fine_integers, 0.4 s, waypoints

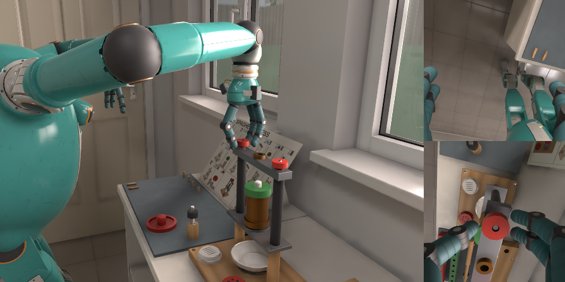R 410 -476 305, -1 -1 -100, 100 7 -1, 37, tips 0 -27 145, 12 27 147, -12 27 147. L 358 234 287, 0 0 -100, 0 -100 0, 126, tips 0 75 145, 12 -74 147, -12 -74 147. Base. Camera -101 -1084 521, 55 79 -27, 82 -57 1
41041,-47596,30535,-21375,-23020,158,3713,0,-2744,14500,1152,2694,14653,-1152,2663,14666,35771,23424,28744,31373,30,8,12610,0,7514,14545,1151,-7406,14654,-1151,-7406,14654,0,0,0

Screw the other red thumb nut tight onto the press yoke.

41038,-47591,30535,-21408,-22987,159,2465,0,-2123,14597,1151,1920,14652,-1151,1897,14666,35764,23427,28747,31373,31,9,12610,0,7514,14545,1152,-7408,14653,-1151,-7408,14653,-2,-1,-2
